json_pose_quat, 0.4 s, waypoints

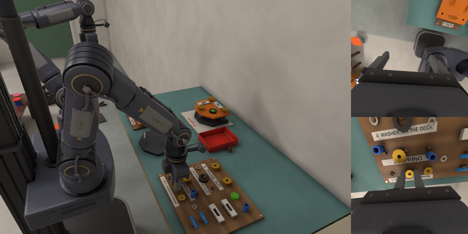R 347 -309 23, 0 0 -100, -4 -100 0, 23. L 203 381 276, 0 0 -100, 10 -100 0, 110. Base. Camera 107 -821 663, 35 77 -54, 91 -40 2
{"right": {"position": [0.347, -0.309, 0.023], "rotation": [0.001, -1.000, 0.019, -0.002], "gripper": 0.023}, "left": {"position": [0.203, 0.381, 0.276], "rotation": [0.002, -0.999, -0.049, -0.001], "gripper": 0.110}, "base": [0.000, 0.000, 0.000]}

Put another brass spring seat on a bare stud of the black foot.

{"right": {"position": [0.345, -0.281, 0.067], "rotation": [0.001, -1.000, 0.018, -0.002], "gripper": 0.017}}
